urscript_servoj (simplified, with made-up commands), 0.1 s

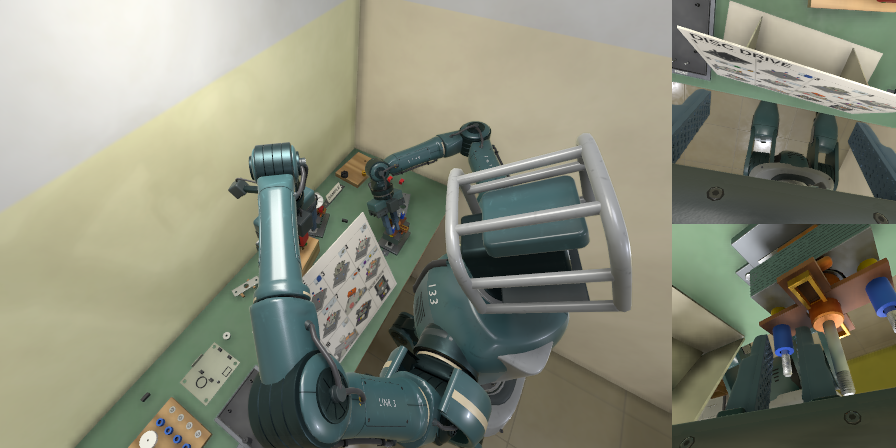R joints 92 61 -102 112 -64 90 -110, 322 -235 109, -46 18 -87, -36 -93 0, 20. L joints 152 27 -121 88 -38 97 -131, 393 138 432, 0 0 -100, 0 -100 0, 110. Torso joints 364. Base. Camera 127 376 958, 34 -50 -80, -84 -55 -1
right: servoj([1.6049, 1.0654, -1.7756, 1.9548, -1.1240, 1.5726, -1.9230])
right: rq_move(209)
left: servoj([2.6593, 0.4698, -2.1103, 1.5416, -0.6546, 1.6986, -2.2811])
left: rq_move(0)
set_torso([0.364])
set_base([0.000, 0.000, 0.0000])

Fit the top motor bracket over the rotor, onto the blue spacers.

right: servoj([1.6127, 1.0674, -1.7687, 1.9576, -1.1158, 1.5830, -1.9180])
right: rq_move(192)
set_base([0.000, 0.000, 0.0003])
